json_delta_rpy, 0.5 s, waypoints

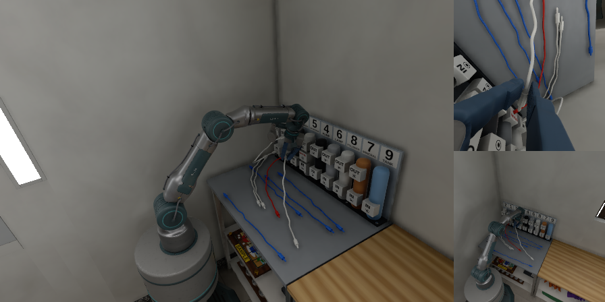R 641 27 184, -12 28 -95, -71 65 28, 12. Base. Camera -30 -898 867, 33 82 -48, 89 -43 -13

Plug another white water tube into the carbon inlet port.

{"arm": {"position": {"x": 28.0, "y": 69.0, "z": -84.1}, "rotation": {"roll": 1.5, "pitch": 6.7, "yaw": -35.9}, "grip": 0.11}, "base": {"forward": 0.2, "left": 0.0, "turn_left": 0.0}}
